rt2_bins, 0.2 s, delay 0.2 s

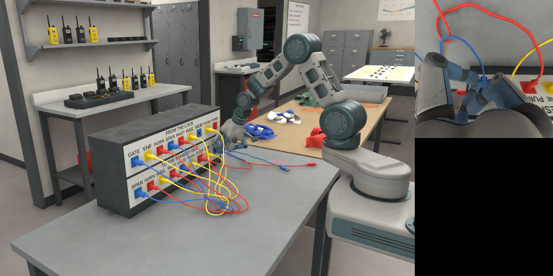R 673 -155 78, 43 -1 -90, 64 71 30, 26, tips 0 -25 127, -23 0 98, 0 20 157, -20 0 157. Base. Camera -8 963 571, 54 -78 -31, -83 -56 -2

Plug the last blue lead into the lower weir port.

0 132 129 128 128 128 128 237 128 128 128 128 128 128 128 128 128 128 128 128 128 128 128
